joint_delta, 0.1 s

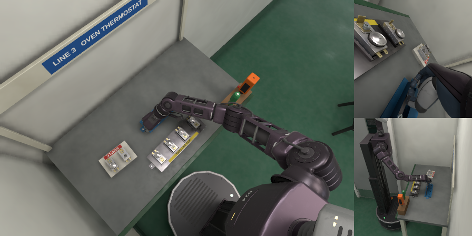R joints 36 20 -44 57 73 -54 -84, 532 -78 842, 22 -1 -97, 6 100 0, 1, tips 14 27 90, 16 44 91, 6 36 59, -8 34 52, -18 33 47. Torso joints 816. Base. Camera 301 105 1824, 16 -28 -95, -76 -65 6

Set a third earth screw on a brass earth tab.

R501507499520495493517499t500503500i500498499m500500499r500500498l500500499 B500500500
